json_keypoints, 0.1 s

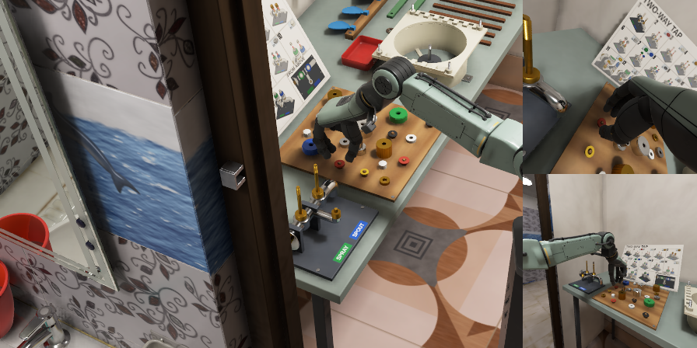R 337 458 46, 0 0 -100, 38 93 0, 29, tips 20 32 149, 31 80 150, 8 80 150, -13 48 80. Camera -1084 283 1347, 71 18 -68, 15 -98 -10
{"arm": {"points": [336.2, 457.7, 165.6, 327.5, 435.1, 45.5, 346.1, 480.8, 45.7], "thumb": [19.6, 31.7, 148.9], "index": [31.0, 80.5, 150.1], "middle": [7.9, 79.7, 149.9], "ring": [-13.2, 48.1, 79.9]}}

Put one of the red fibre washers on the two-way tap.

{"arm": {"points": [336.2, 457.8, 159.5, 327.6, 435.4, 39.4, 346.0, 480.8, 39.6], "thumb": [19.7, 31.7, 148.9], "index": [31.3, 80.1, 150.2], "middle": [7.9, 79.9, 150.0], "ring": [-13.2, 48.1, 79.2]}}
